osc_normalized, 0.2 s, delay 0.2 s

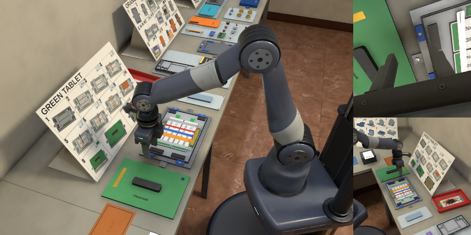R 495 -118 847, -1 0 -100, -51 -86 1, 50. Camera 540 626 1673, -13 -72 -68, -98 18 0

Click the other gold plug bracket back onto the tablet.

[0.243, 0.099, -0.020, 0.000, 0.000, 0.000, 0.10]
